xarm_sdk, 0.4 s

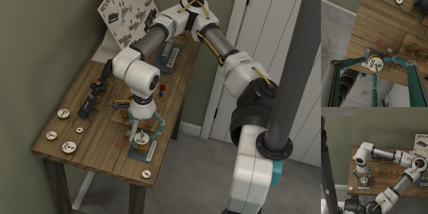R 386 -128 70, 0 -4 -100, -14 -99 4, 63, tips 0 -37 199, 33 19 199, -33 19 200. Camera 179 623 1092, 13 -66 -74, -96 -28 8
arm.set_servo_cartesian([386.5, -127.6, 70.0, 177.6, -0.2, -7.9])
arm.set_gripper_position(308)
arm.move_thumb(0.0, -37.5, 199.2)
arm.move_index(33.4, 19.4, 199.4)
arm.move_middle(-33.0, 19.1, 199.6)

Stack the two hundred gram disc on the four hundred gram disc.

arm.set_servo_cartesian([437.1, -134.8, 118.0, 177.2, -1.0, 4.6])
arm.set_gripper_position(215)
arm.move_thumb(0.0, -26.0, 197.8)
arm.move_index(20.6, 11.7, 197.3)
arm.move_middle(-20.2, 11.6, 197.5)
